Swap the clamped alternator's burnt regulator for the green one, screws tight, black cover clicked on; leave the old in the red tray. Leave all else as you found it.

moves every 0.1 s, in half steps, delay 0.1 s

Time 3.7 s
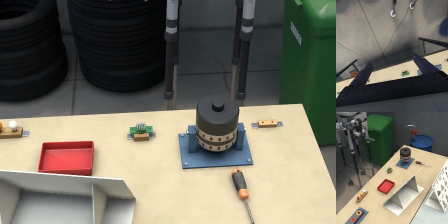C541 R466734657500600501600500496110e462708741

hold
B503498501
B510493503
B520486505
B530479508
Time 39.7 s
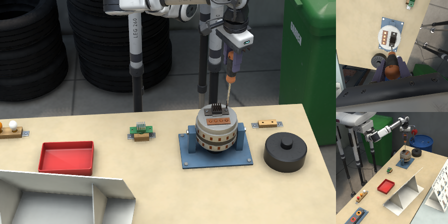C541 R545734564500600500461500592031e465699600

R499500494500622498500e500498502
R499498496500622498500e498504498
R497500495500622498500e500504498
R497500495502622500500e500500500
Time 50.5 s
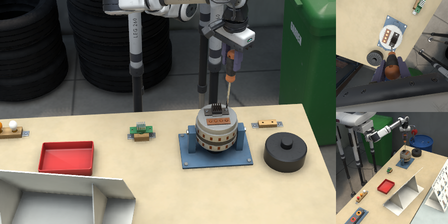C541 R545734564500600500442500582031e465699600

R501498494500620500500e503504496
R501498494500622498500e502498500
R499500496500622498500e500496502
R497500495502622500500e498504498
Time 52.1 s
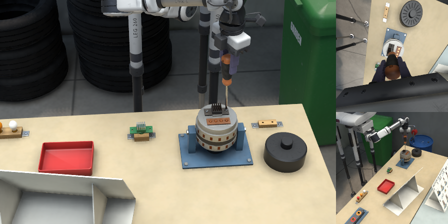C541 R543735563500600500555500416031e463701600

R503504496500416500500e502526484
R505504497500394500500
R505504497500386500500e506538477
R507504497500384500500e506514489
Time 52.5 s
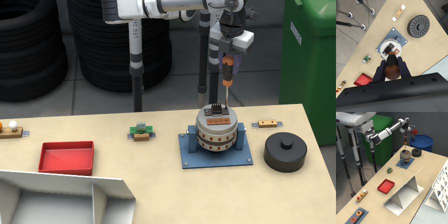C541 R543735562500600500590500457031e464706597

R506504499500382500500e503510492
R506504501498382500500e503504496
R506504503500382500500e500504498
R504504503500382500500e500498502
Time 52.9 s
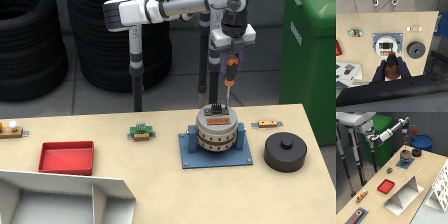C541 R544735562500600500593500538031e465709595

R503504505500382500500e501506496
R503504505500384500500e500504498
R503504505500382500500e500496502
R501504504500382500500e498502502
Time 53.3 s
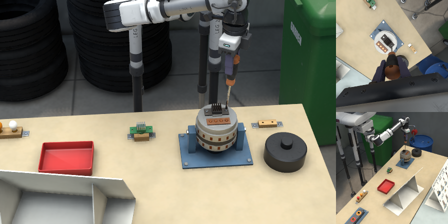C541 R545735563500600500534500594031e465709594

R499504506500382500500e496506499
R497504506500382500500e496508499
R497504504500382500500e493498505
R495504503500382500500e493502503
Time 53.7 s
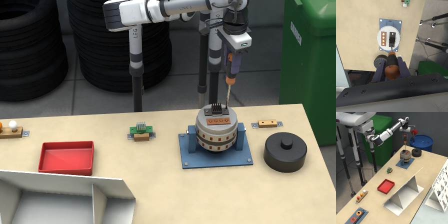C541 R545735564500600500453500588031e465709595

R495504503500384500500e493500503
R496504501500384500500e493500505
R496504499500382500500e496504501
R494504499500382500500e495500503
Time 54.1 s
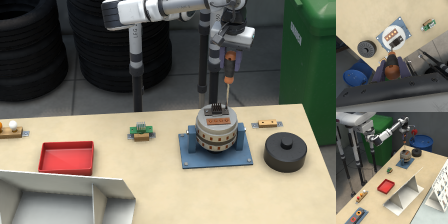C541 R544735565500600500403500524031e464708596

R494504499498382500500e496510497
R494504497498390500500e493502503
R498504498500428500500e497494506
hold
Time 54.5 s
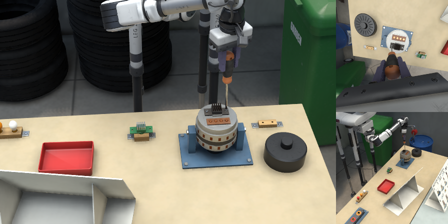C541 R543735565500600500416500445031e463709596

R500504500500494500500
hold
R500502498
R500494498
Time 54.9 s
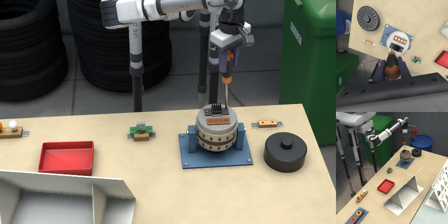C541 R543735565500600500424500435031e463708596

R500486500500508500500
R504486503500548500500e502470514
R506492503500594500500e500454524
R506498503500616500500e500454526
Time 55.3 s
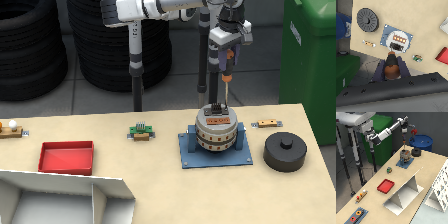C541 R543733565500600500416500446031e463705597

R506500501500620500500e502474514
R506502499500622498500e504496501
R507500497500622498500e505500497
R505500497502622500500e505498497
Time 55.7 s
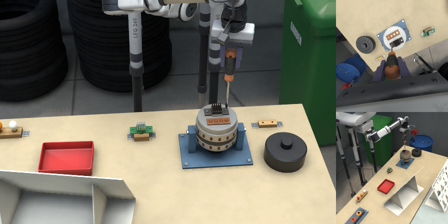C541 R544733565500600500404500529031e464700601

R505498497502622500500e507504493
R505500495500622500500
R503500494500620500500e502498500
R501498494500622500500e501506494
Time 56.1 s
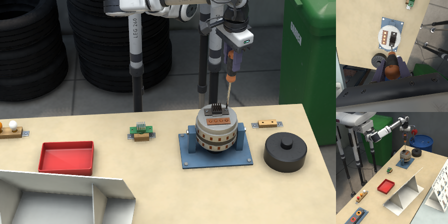C541 R545733564500600500462500592031e465699600

R499500494500622498500e501506494
R497502493500622498500e500500500
R497500495502622500500e500500500
R496500497502622500500e500498502
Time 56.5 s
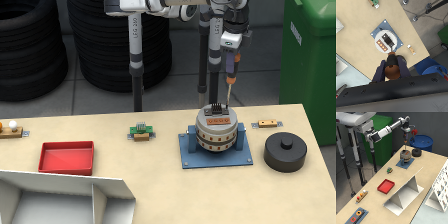C541 R545733563500600500547500588031e465699600

R496500497500620500500e498502502
R494500497500620500500e495500503
R494498499500622498500e495498505
R494498501500622498500e493502503
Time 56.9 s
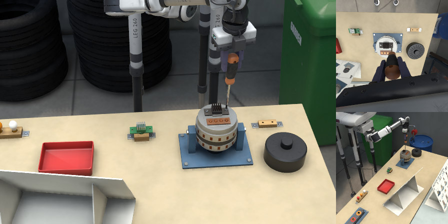C541 R544734562500600500598500521031e465699600

R494500501500622500500e494508499
R494500501500622500500e495498503
R495502503500614500500e494504501
R497508504500574500500
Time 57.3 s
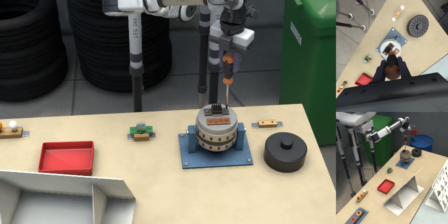C541 R543734562500600500578500437031e464700601

R500514502500524498500
R500510498500478500500
R503504496500444500500
R503504496500414500500e505528481
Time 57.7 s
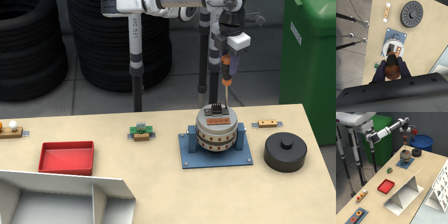C541 R543735563500600500560500420031e463702600

R505504497500394500500
R505504497500384500500e508536477
R507504497500380500500e506514489
R506504499500380500500e503510492
